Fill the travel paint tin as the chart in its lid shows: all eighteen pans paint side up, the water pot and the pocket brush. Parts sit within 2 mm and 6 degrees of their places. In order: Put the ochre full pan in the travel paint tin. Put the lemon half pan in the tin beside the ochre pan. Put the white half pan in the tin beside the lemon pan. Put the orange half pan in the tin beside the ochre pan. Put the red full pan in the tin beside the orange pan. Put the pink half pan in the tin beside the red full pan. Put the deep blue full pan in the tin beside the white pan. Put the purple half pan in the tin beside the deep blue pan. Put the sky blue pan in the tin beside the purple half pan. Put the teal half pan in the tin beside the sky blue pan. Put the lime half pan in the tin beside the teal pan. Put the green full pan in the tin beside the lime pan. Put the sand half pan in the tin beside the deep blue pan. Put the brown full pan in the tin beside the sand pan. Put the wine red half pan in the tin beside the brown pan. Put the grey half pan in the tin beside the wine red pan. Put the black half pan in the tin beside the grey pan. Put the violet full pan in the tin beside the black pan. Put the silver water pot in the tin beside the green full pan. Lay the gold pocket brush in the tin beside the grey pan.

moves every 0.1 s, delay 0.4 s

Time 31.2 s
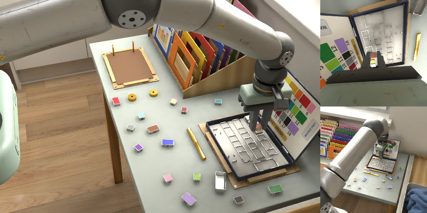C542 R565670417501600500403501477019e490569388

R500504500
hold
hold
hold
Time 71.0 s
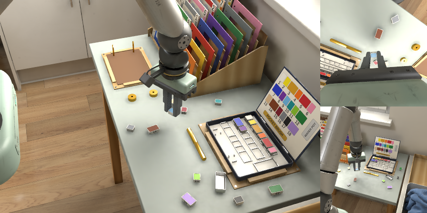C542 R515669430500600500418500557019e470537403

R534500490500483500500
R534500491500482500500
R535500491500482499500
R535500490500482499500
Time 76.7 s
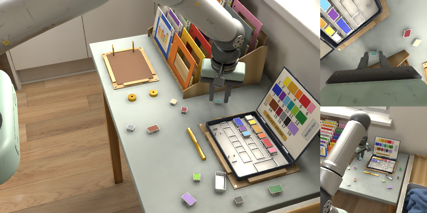C542 R543678452502599512402500519031e486562404

R500500500500500500486
hold
hold
hold
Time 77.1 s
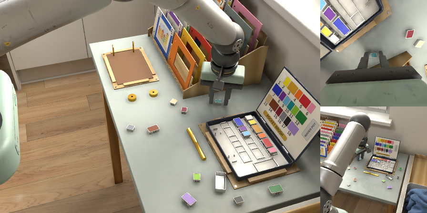C542 R543679452502599512402500519031e486563404

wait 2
R500493500
R500486499500498500500
R502481494500494500500
R505480486500491500500
R509485476500490500500
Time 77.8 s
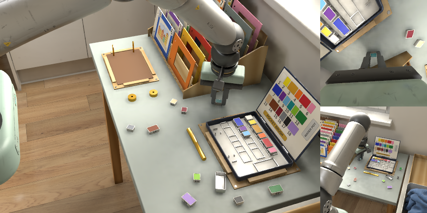C542 R543679452502599512402500519019e486562404

R513492467500490500500
R516498461500489500500
R517500458500489500500
R518500457500490500500
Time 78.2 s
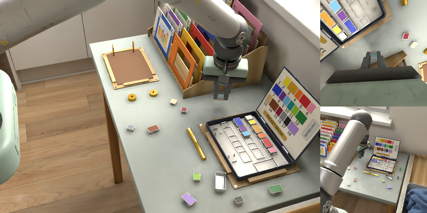C542 R545671448501599512400500509019e485558398

R517500458500490500500
R514501463500489500500
R512501471500489500500
R508504480500490500500
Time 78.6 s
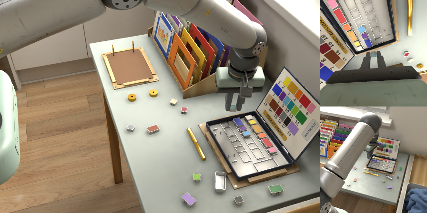C542 R552669431499599512400500493019e487561386

R505507488500491500500
R502508495499494500500
R500508499
R500505500
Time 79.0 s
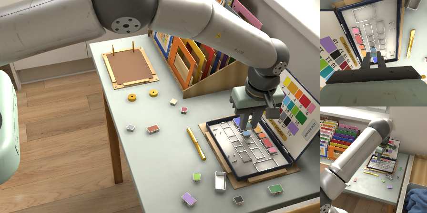C542 R558670416497599512403500477019e489565378

R501503500
hold
hold
hold
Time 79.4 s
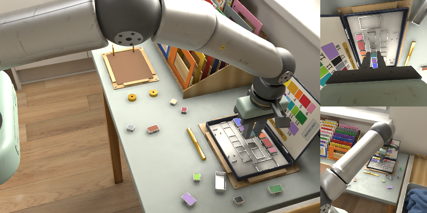C542 R559673414496599511405500470019e490568378

R499504500501499500500
R499507500
R500508500
R500507501
hold
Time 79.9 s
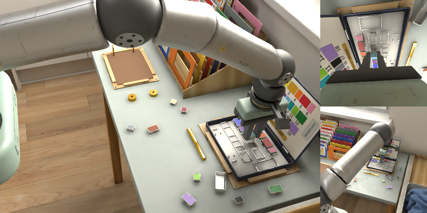C542 R559674414496599511405500470019e490569377

R500501500
hold
hold
R500500500500500500504
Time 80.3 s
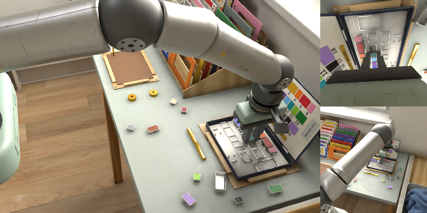C542 R559677414496599512405500469019e490571377

hold
hold
hold
R500497500
R500491500
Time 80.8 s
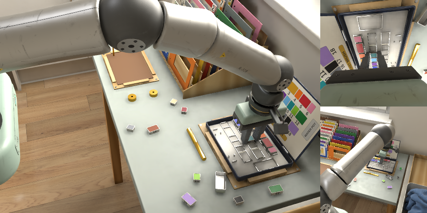C542 R559677414496599512405500469023e490571377

R498485499500497499500
R496483496499491499500
R491487492498486500508
R485494488498483500500
R480499484499482499500
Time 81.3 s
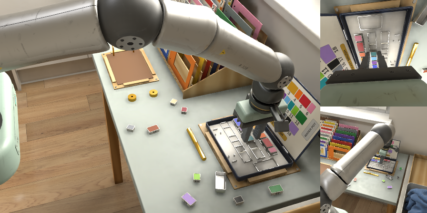C542 R558673414496599512405500467023e489568377

R477500482499481499500
R476500481498481499500e490486480
R476500481498481499500e489486481
R476500480499481499500
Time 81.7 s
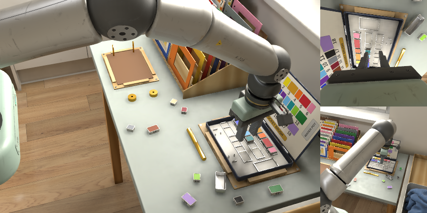C542 R552670409495600508416500446031e487562372

R476500480499482499500
R476500481499482499500
R476500481499481498500
R476500481499481498500
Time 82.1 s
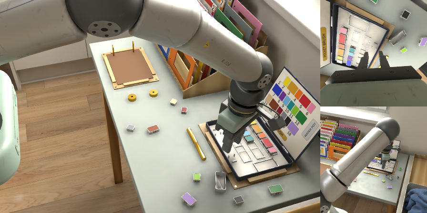C542 R542670400495600505435500424031e482555364

R477500482499481499500
R481502484499481499500
R485505487499481498500
R488507491500483498500
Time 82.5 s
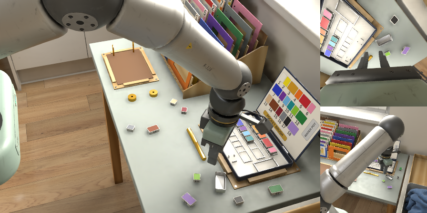C542 R531670392497600502460501408031e476549358

R493508495500487499500
R497507498500492500500
R499506500500497500500
hold
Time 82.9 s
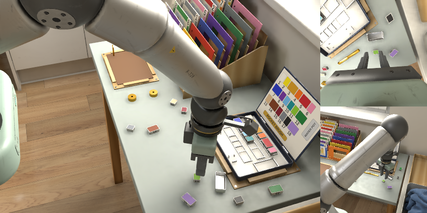C542 R524672386500600500487500401031e473546353

hold
hold
R501505499
R501511499
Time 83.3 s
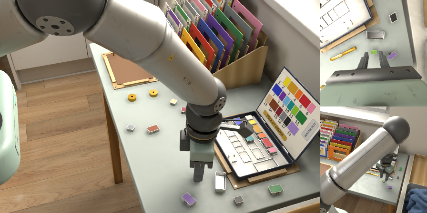C542 R523674385500600500494500400031e473548352

R500512500
R500509500
R500505500
R500502500
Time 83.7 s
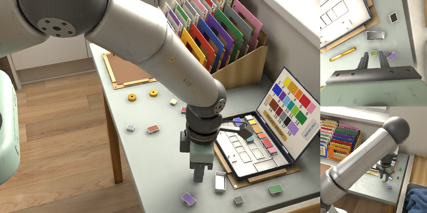C542 R523677385500600500494500400031e474549352

hold
R500500500500500500486
hold
hold
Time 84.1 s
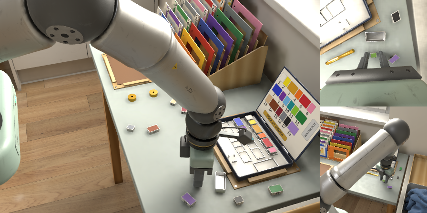C542 R523679385500600500494500400031e475551353

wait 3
R500493500500501500500
R501486500500504500500
R504481503500510500500
R508481506500515500500
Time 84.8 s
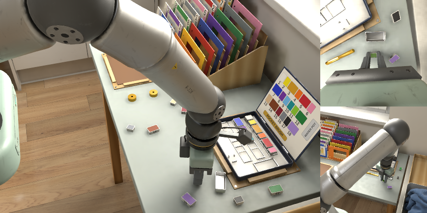C542 R523679385500600500494500400019e475551353

R515485510500518500500
R522492513500519500500
R526497516500519500500
R527499518500520500500
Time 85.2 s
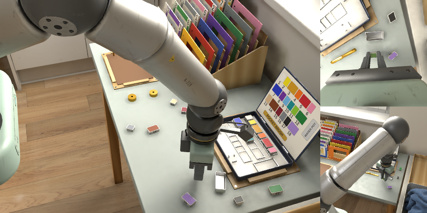C542 R525673386500600500483500401019e473546354

R527500519500520500500
R528500518500519500500
R528500518500519500500
R527500518500519500500
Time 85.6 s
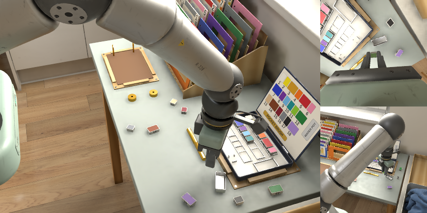C542 R534670392500600500456500410019e478549361

R527500518499519500500
R527500517499519500500
R524501515500519499500
R519502512500519499500
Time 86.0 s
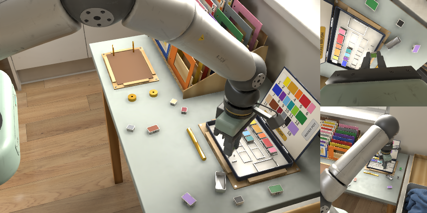C542 R547669400500600500431500427019e483556370

R512504508500518500500
R508507505500516500500
R504508502500511499500
R501507501
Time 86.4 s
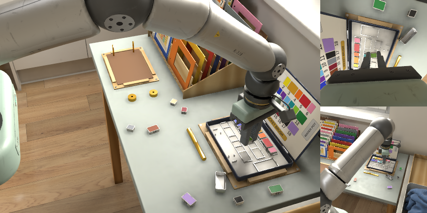C542 R557670407500600500413500450019e488563379

R500505500500501500500
R500504499
hold
hold
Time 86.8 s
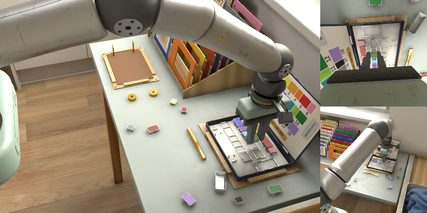C542 R560673409500600500405500469019e489566381

R500500500
hold
R500501500
R500504500
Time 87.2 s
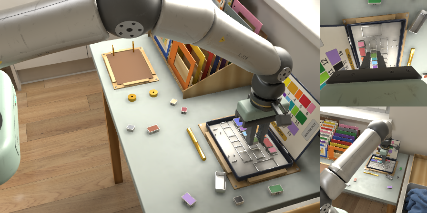C542 R560674409500600500405500469019e489567381

R500506499
R500507499
R500507500
hold
R500501500
hold
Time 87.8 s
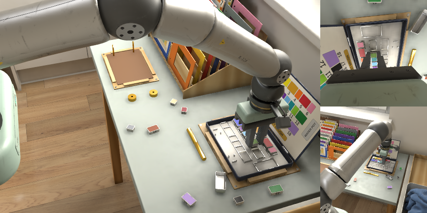C542 R560676409500600500405500469019e490568381

hold
R500500500500500500504
hold
hold
hold
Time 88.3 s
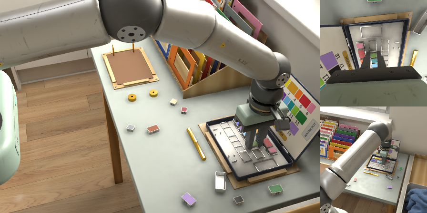C542 R560677409500600500405500469019e490569382

R500497500
R500491500
R500485499500497500500
R501483497500492500500
R502486493500487500508
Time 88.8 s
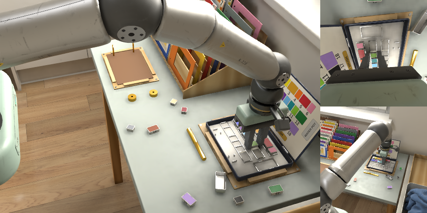C542 R560677409500600500405500469023e490569382

R502493490500483500500
R502499487500481500500
R503501485500481500500
R504500483500481500500
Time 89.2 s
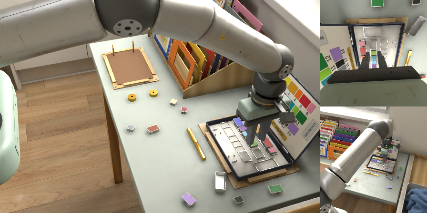C542 R561670408500600500409500459031e488565380

R504500483500481500500
R504500483501481500500e500507483
R504500483500481500500e500507483
R504500483500481500500
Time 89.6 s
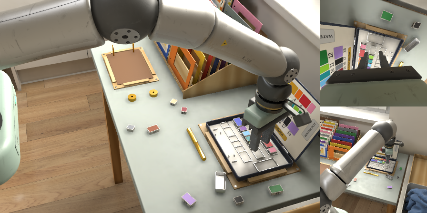C542 R562670401500600500425500434031e488566374

R503500484500481500500
R503501483500481500500
R504500483500481500500
R504500483500481500500
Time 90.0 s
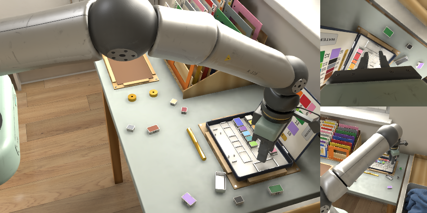C542 R564670394500600500447500415031e488569367

R504500483500481500500
R503500483500481500500
R503500485500481500500
R503502486500482500500
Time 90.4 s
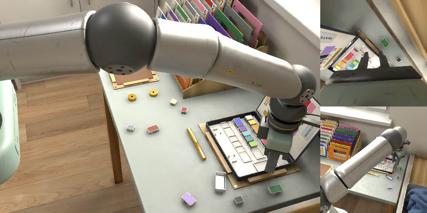C542 R566670385500600500477500403031e488571362

R503505489500481500500
R502508492500483500500
R501509495500487500500e499512491
R500507498500492500500e499514489
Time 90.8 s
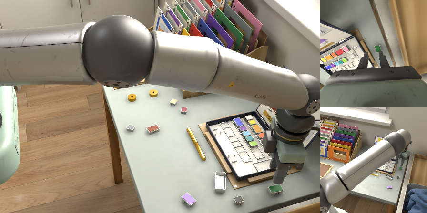C542 R567670379500600500502500400031e487574358

R500505499500496500500e499509493
Re500504497
hold
hold
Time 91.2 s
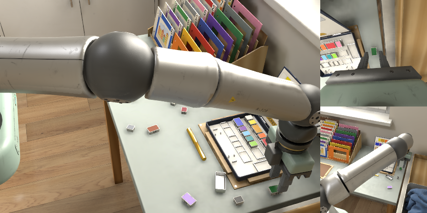C542 R567674377500600500523500403031e487579354

hold
R500506500
R500511500
R500511500
R500509500
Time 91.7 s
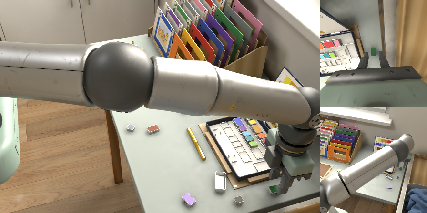C542 R567674377500600500524500403031e487580354

R500506500
R500503500
hold
R500500500500500500486
